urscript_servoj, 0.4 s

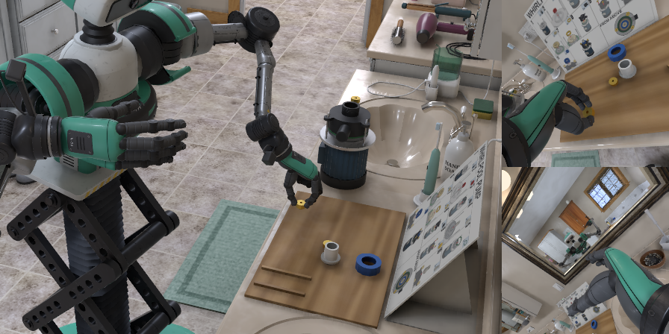R joints 20 51 40 117 -80 67 -111, 426 -334 585, 31 95 -4, 95 -31 6, 96, tips 15 -12 123, 21 106 124, 4 106 125, -13 107 122, -28 104 102. L joints 86 72 -113 129 28 -73 103, 411 271 89, 0 1 -100, -89 -46 0, 17, tips 16 -31 124, 24 -61 125, 6 -64 125, -10 -42 56, -22 -42 51. Torso joints 284. Base. Camera 1015 -1106 1077, -41 75 -51, 87 50 4
servoj([0.3563, 0.8932, 0.6909, 2.0398, -1.4008, 1.1772, -1.9453]) # right
rq_move(0) # right
set_thumb([0.015, -0.012, 0.123]) # right
set_index([0.021, 0.106, 0.124]) # right
set_middle([0.004, 0.106, 0.125]) # right
set_ring([-0.013, 0.107, 0.122]) # right
set_little([-0.028, 0.104, 0.102]) # right
servoj([1.4983, 1.2552, -1.9638, 2.2593, 0.4835, -1.2749, 1.7974]) # left
rq_move(211) # left
set_thumb([0.016, -0.031, 0.124]) # left
set_index([0.024, -0.061, 0.125]) # left
set_middle([0.006, -0.064, 0.125]) # left
set_ring([-0.010, -0.042, 0.056]) # left
set_little([-0.022, -0.042, 0.051]) # left
set_torso([0.284])
set_base([0.000, 0.000, 0.0000])

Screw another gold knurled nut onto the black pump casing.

servoj([0.3565, 0.8932, 0.6903, 2.0387, -1.4008, 1.1771, -1.9463]) # right
servoj([1.6045, 1.4651, -1.8690, 2.2837, 0.6617, -1.2189, 1.5114]) # left
rq_move(251) # left
set_thumb([0.017, -0.051, 0.118]) # left
set_index([0.022, -0.053, 0.122]) # left
set_middle([0.006, -0.053, 0.121]) # left
set_ring([-0.011, -0.043, 0.056]) # left
set_base([0.000, 0.000, -0.0001])
